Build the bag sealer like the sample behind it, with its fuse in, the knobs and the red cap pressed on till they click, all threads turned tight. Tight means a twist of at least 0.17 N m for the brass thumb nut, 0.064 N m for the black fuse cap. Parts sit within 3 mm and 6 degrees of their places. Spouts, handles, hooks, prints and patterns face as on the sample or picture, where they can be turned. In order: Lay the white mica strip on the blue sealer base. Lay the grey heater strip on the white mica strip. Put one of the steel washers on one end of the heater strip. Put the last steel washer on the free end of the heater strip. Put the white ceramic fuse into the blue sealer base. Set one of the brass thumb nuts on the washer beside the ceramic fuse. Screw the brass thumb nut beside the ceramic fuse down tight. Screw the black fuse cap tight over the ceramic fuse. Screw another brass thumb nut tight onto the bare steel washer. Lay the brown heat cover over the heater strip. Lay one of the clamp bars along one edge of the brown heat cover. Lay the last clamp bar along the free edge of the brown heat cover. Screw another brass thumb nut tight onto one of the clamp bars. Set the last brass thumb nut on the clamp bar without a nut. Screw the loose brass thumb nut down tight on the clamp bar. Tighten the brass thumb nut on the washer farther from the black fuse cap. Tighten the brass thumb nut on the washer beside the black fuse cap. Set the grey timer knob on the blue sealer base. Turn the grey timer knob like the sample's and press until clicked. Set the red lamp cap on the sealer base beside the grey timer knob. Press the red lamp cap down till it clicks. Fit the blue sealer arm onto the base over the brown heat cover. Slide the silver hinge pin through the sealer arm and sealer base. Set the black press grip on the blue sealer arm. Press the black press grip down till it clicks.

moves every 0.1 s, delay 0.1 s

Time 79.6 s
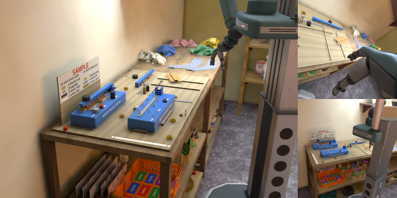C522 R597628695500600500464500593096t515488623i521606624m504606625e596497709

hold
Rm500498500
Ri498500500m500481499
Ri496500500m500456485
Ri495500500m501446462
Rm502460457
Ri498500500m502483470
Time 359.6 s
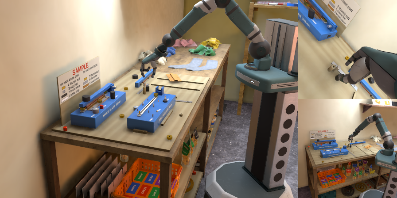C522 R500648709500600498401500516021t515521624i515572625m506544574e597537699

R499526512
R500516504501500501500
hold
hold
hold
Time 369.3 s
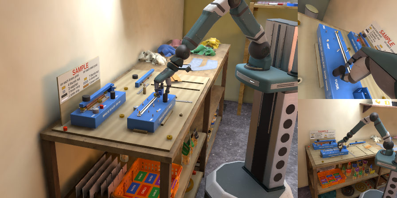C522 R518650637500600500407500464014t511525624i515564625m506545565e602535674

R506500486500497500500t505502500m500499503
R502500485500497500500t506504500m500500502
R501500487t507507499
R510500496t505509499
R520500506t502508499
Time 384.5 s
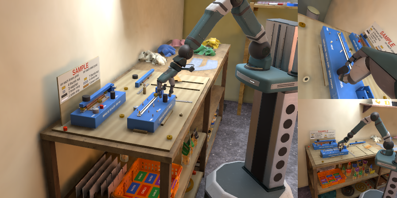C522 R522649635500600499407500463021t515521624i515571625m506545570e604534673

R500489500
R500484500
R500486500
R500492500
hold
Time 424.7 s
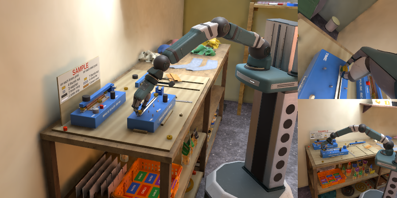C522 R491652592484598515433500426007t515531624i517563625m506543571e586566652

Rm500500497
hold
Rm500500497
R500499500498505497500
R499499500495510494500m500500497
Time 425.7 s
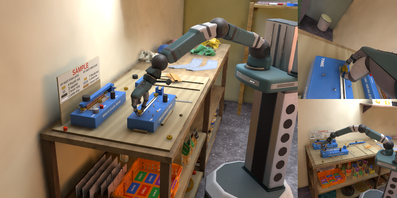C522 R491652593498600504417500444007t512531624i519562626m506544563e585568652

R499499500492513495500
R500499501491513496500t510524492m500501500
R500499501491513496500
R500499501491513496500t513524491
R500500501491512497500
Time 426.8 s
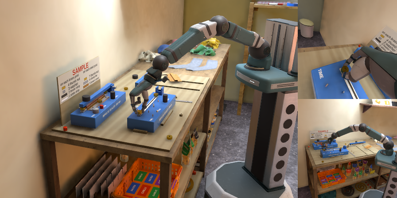C522 R491652593505598481404500474007t510532624i520562626m506545563e585565654

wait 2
Rt514521493
Rt506509498i499491497
Rt500499500i500501500
Rt500497500i500503500
Rt501496500i501504500
R500500500t504494500i499506500m500499504
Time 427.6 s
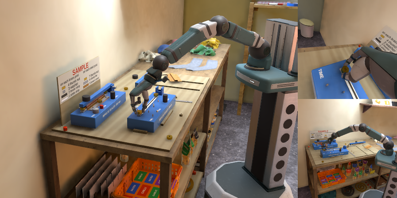C522 R491652592505598481404500473011t509529624i520565626m506545563e585565654

Rt505495500i497504500m500498507
Rt504497500m500498507
R500500501t502500500i497500499m500500506
Rm500500505
R500500500
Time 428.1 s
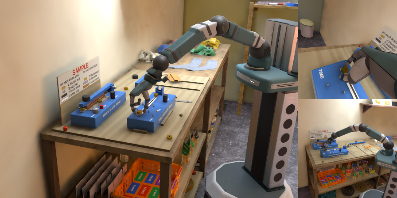C522 R491652592505598481404500473017t515524624i517569626m506543571e585565654

Ri499500500
hold
hold
R499499500503496501500
R499499500507490502500
R499499499510486504500
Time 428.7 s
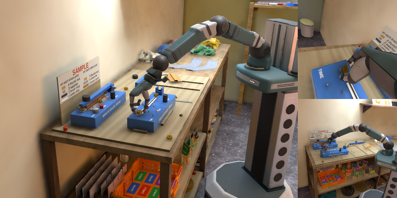C522 R491652593505598483404500472017t515524624i515570625m506543574e585565654

R500500499510485504500
R501500498510485505500
R501499498509485505500
R501499498509485506500
R501500498508485506500
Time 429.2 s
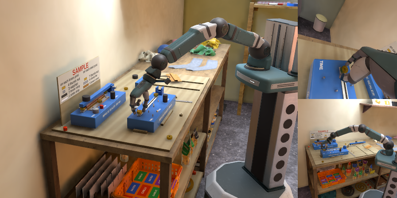C522 R491652593499600501415500447017t515524624i515570625m506543574e585568653

R501500499506490504500
hold
hold
Rt500503500i500497500
Rt500504500i500496500
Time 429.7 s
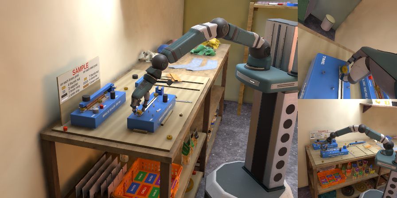C522 R491652593493599509424501435017t515524624i515570625m506543574e585568652

Ri500496500
R500500500t500503500i500496500
Rt500503500i500496500
Rt500499500i500496500
Rt500501500i500498500
Rt501508498i501492498m500500499
Rt502515496i502486495m500500497
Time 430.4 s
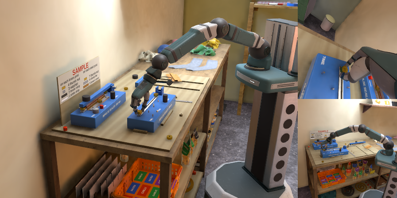C522 R491652592493599509424500436010t515529624i515563626m506543574e585568652

Rt502517495i503484494
Rt502518495i503484494m500500497
Rm500500497
Rm500500497
Rm500500497
hold
Rm500500497
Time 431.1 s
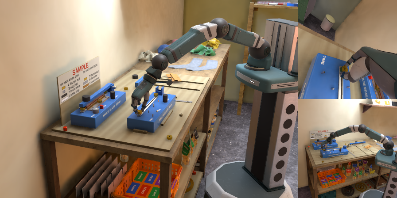C522 R491652593493599509423501436008t515530624i516562625m506543567e585568652

R500500500497505498500
R499500501493511496500t502517495m500500497
R499500501491514495500
R499500502491515494500
R499500502491515494500m500501499
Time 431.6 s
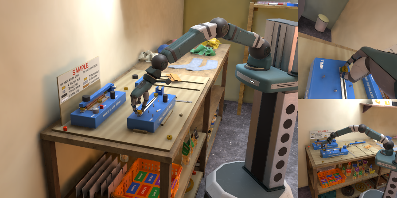C522 R491652592499600500414499448008t513530624i517562625m507543564e585567653

R499500502490515495500
R499500503490515496500t507517495i501484495m500501499
R499500503490514497500
R499500503493510498500
Rt510517495
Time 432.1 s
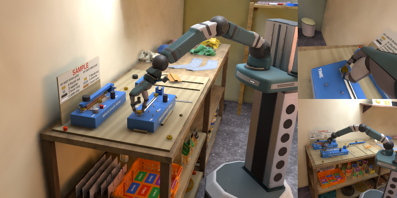C522 R491652592505598482404500472008t510530624i516563625m506545562e585566654

hold
hold
Rt512517495
hold
hold
R498500502
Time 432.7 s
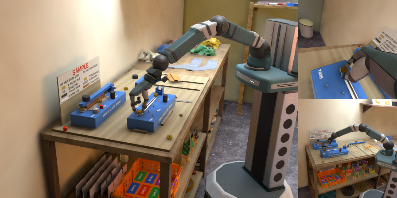C522 R491652593505598481404500474008t511530624i516563625m507545562e585565654

hold
hold
R499500502
Rt509516496i501487496
Rt504506499i500495499
Rt500499500i500501500
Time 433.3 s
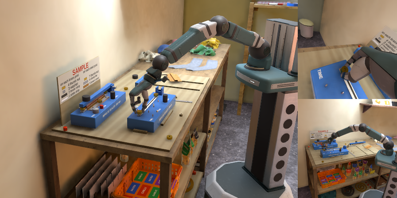C522 R491652593505598481404500474009t512530624i516562625m507545562e585565654

Rt500497500i500502500
Rt500496500i500504500
Rt500496500i500504500
Rt501498500m500500502
Rt502499500i500502500m500499506
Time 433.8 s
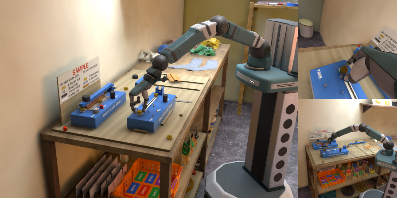C522 R490652593505598481403500474016t512525624i515567626m507545562e585565654

Rt502500500m500498507
Rt502500500m500499507
Rm500500503
Rm500500502
Rm500500502
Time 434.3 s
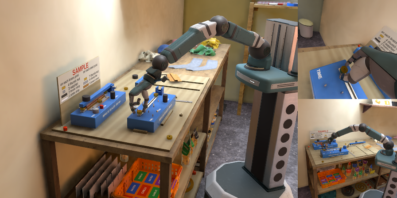C522 R490652593505598481403500474016t515525624i515569626m507543572e585565654

hold
Rm500500502
Rm500501502
R501500499
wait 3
R500500499504495501500
R500500499507490502500
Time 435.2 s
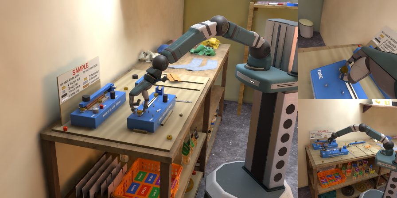C522 R491652593505598481403500474017t515525624i515569626m507544574e585565654

R501500498509488503500
R501499498509487504500
R501499498508487504500
R501499498508487505500
R501500498508487505500
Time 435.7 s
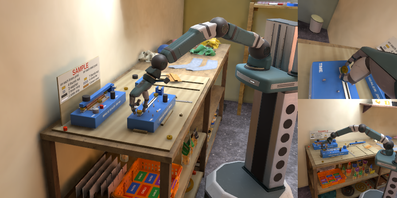C522 R491652593502600496411500454017t515525624i515569626m507544574e585567653

R501500498508487505500
R501500499508487505500
R501500499507487506500
R502500499507487507500
R502500499506488506500
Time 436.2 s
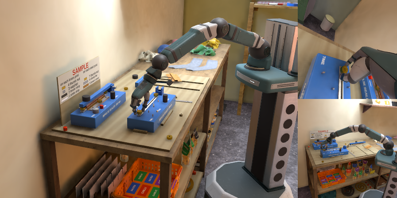C522 R491652592491599510425500434017t515525624i515569626m507544574e585567652

R501500499504493504500
hold
hold
hold
Rt501505500i500494500
hold
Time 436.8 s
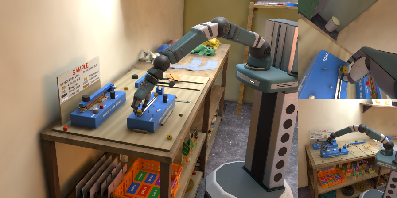C522 R491652592484598514433500426017t515525624i515569626m507544574e586566652

Rt500504500i500494500
Rt500499500i500494500
Rt500504499i500495498
Rt501511497i502489496m500500497
Rt502518495i503484494
Ri503483494m500500497
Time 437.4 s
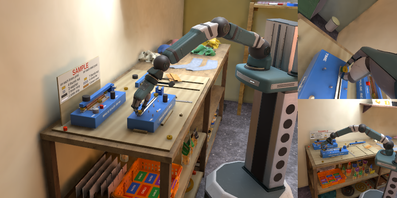C522 R491652592484598514433500426010t515529624i516562625m507544573e586567652

Rt501517495m500500497
Rm500500497
Rm500500497
Rm500500497
hold
R500499500499503498500m500500497
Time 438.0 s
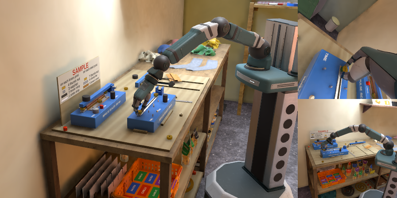C522 R491652592484598514433500426009t516529624i516562625m507544567e586567652

R499499501496507496500
R499499501494511494500m500500497
R499499501493513494500
R499499502493513494500
R499499502492513495500
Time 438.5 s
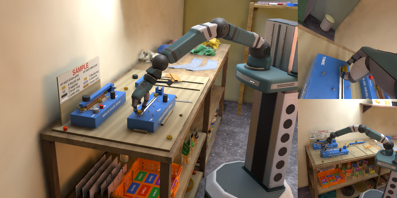C522 R491652592494600507421500438008t514530624i516562625m507544563e585568652

R499499502492513495500
R499499502492514495500
R499499503492513495500t506516495m500501499
R499499503491513496500
R499500503491513496500
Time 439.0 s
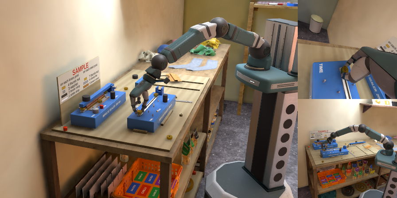C522 R491652592503600493409500459008t511530624i516562625m507545563e585567653

R500499503491513497500t509516495
R500500503493510498500
hold
hold
hold
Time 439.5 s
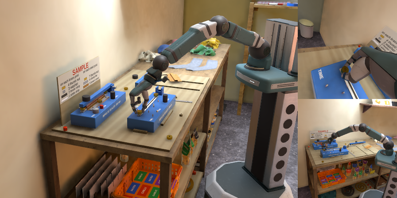C522 R491652592505598481404500474008t510530623i517562625m507545562e585565654

Rt505508499i500492498
Rt500501500i500500501
Rt500498500i500502500
Rt500496500i500504500
Ri500503499
hold
Rt502498500i500502500m500499504
